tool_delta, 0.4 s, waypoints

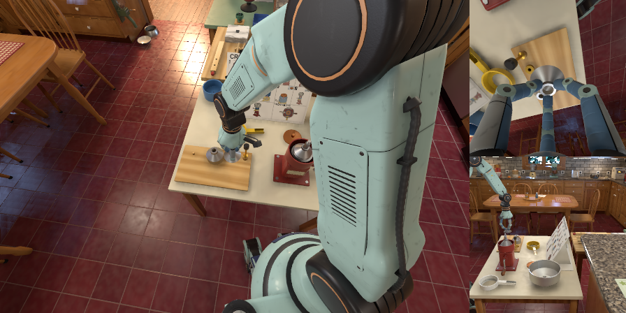R -10 611 352, -1 100 0, -84 -1 -54, 21, tips 0 -18 146, 16 10 146, -16 9 147. Base. Camera 795, 0 88 47, 100 0 0

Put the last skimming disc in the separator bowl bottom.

R566394427501501500486t500511494i486491492m516491491
